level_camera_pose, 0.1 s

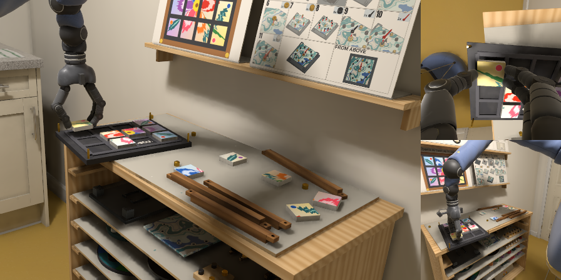R -372 421 1316, 4 100 3, 81 -4 58, 53, tips 0 -38 176, 15 37 178, -15 37 178. Base. Camera 493, 2 33 94, 100 -7 0
R407605579504600503581496558053t500500500i500500500m500500500 B500500500

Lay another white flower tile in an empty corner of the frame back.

R407606579504600503581495558038t500512497i500491498m500490498
